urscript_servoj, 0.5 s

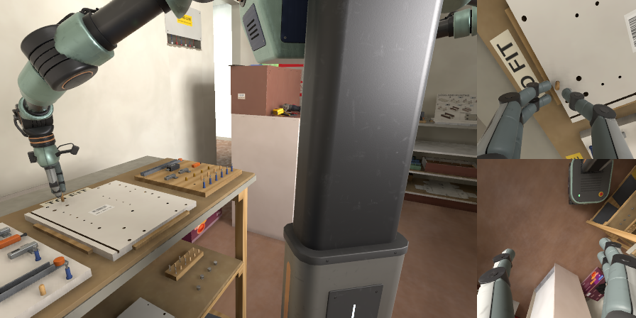R joints -16 88 130 78 -80 -50, 351 -379 280, 0 0 -100, 0 100 0, 126, tips 0 -75 146, 12 74 147, -12 74 147. L joints -5 59 52 72 -66 -14, 324 693 70, 7 -4 -100, -92 -38 -5, 16, tips 0 17 146, 12 -16 147, -12 -15 146. Torso joints 900. Base. Camera -498 266 393, 94 -16 -29, -17 -99 0
servoj([-0.2736, 1.5276, 2.2620, 1.3626, -1.3885, -0.8666]) # right
rq_move(0) # right
set_thumb([0.000, -0.075, 0.146]) # right
set_index([0.012, 0.074, 0.147]) # right
set_middle([-0.012, 0.074, 0.147]) # right
servoj([-0.0790, 1.0348, 0.9043, 1.2584, -1.1509, -0.2481]) # left
rq_move(223) # left
set_thumb([0.000, 0.017, 0.146]) # left
set_index([0.012, -0.016, 0.147]) # left
set_middle([-0.012, -0.015, 0.146]) # left
set_torso([0.900])
set_base([0.000, 0.000, 0.0000])

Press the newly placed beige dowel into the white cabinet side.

servoj([-0.2761, 1.5325, 2.2625, 1.3646, -1.3834, -0.8651]) # right
servoj([-0.0715, 1.0435, 0.9593, 1.1672, -1.2133, -0.1648]) # left
rq_move(224) # left
set_middle([-0.012, -0.016, 0.146]) # left
set_base([0.000, 0.000, -0.0002])
